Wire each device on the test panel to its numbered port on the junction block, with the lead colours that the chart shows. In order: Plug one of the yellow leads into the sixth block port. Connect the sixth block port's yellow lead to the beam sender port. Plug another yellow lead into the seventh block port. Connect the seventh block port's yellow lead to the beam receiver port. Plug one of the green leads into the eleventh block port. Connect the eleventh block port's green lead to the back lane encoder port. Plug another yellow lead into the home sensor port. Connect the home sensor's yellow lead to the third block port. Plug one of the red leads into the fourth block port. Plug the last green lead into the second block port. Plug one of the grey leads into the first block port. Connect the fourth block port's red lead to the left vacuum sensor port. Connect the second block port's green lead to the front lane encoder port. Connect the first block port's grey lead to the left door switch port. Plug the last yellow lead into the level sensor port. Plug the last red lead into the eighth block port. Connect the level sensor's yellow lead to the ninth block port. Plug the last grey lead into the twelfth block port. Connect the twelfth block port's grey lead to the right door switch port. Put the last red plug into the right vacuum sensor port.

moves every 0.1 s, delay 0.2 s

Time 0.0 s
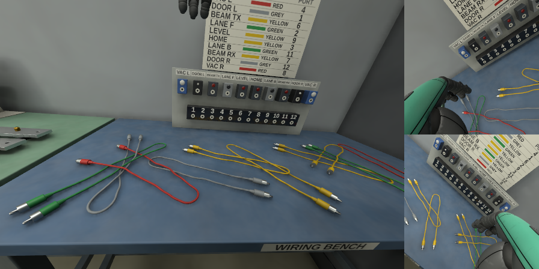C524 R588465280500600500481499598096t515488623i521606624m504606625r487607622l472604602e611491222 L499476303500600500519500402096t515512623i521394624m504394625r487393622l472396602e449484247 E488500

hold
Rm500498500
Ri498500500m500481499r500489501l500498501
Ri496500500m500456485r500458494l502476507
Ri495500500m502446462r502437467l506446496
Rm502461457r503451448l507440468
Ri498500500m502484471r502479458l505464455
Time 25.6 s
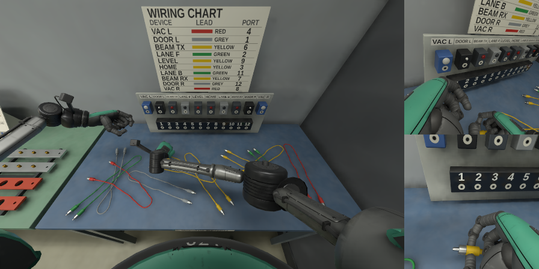C546 R444636347449583522539500592001t517534606i525556608m506544563r491541557l479541552e537580286 L426594347573565480477495403011t517472606i517434608m506457574r490460566l478461560e380563250 E500545

Rr499502499
hold
hold
R501498492499494497500
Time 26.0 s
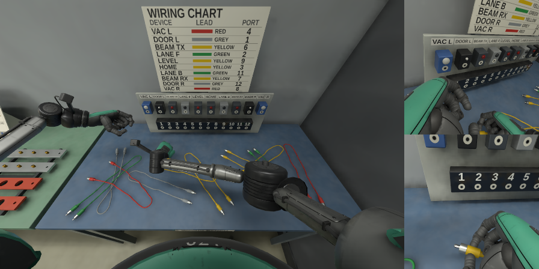C546 R444636347449583522539500592002t518534606i518557608m506545562r490542556l478541551e537580286 L426594347573565480477495403011t517472606i517434608m506457574r490460566l478461560e380563250 E500545

R504495479498484493500
R507494468497477490500
R508496464497475489500t501510495i502490494e528494510
R506498464498475489500t501512494i503488493e523491510
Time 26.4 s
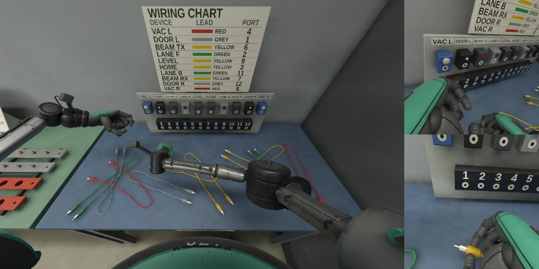C546 R445635341452587513525499597002t518534606i518557608m506545562r490543556l478541551e545580287 L426594347573565480477495403011t517472606i517434608m506457574r490460566l478461560e380563250 E500545

R506500464499475489500t501514493i503486492e519490509
R505507470500476489500t501515491i503485490
R503517478500477490500t502517490i504483489
R501522487500483493500t502518490i504483488
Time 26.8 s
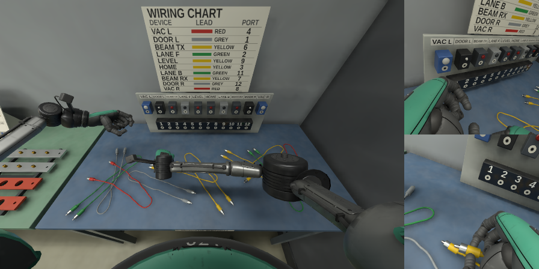C546 R448635326465594497490499600002t518534606i518557608m506545562r490543556l478541551e552577291 L426594347573565480477495403011t517472606i517434608m506457574r490460566l478461560e380563250 E500545

R501522494500492496500t502515492i503484490
R501520498t502514493i503485491
R500518500t501510496i502489494r500501499l500501499
R500515500t501505498i501495497
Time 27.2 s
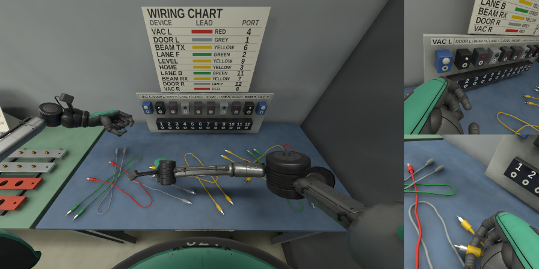C546 R449644321474596492471500596001t518534606i519557608m506545562r490543556l478541551e551578290 L426595347573565480477495403011t517472606i517434608m506457574r490460566l478461560e380563250 E500545

R500511500t500500499i500499500r500499500l500500501e498502499
R501506500t500499500i500501500r500499501l500499501e499500501
R501505501500500500500t500498501
Rt500497501i500501499
